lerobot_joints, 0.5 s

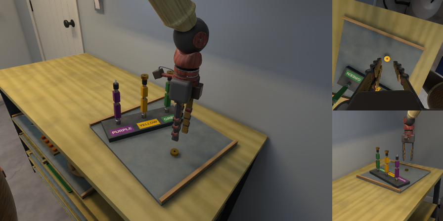R joints 35 27 34 77 -1 41 50, 550 -360 118, 0 -1 -100, -99 -11 0, 37. Torso joints 322. Base. Camera 107 -547 496, 74 40 -54, 51 -85 8
{"j1.pos": 34.5, "j2.pos": 27.5, "j3.pos": 34.2, "j4.pos": 76.8, "j5.pos": -0.9, "j6.pos": 40.9, "j7.pos": 49.7, "grip.pos": 28, "t1.pos": 321.6, "forward.pos": 0.0, "left.pos": 0.0, "turn_left.pos": 0.0}

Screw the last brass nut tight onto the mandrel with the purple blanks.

{"j1.pos": 34.5, "j2.pos": 28.6, "j3.pos": 34.7, "j4.pos": 76.6, "j5.pos": -0.1, "j6.pos": 39.3, "j7.pos": 8.1, "grip.pos": 28, "t1.pos": 321.7, "forward.pos": 0.1, "left.pos": 0.0, "turn_left.pos": 0.0}
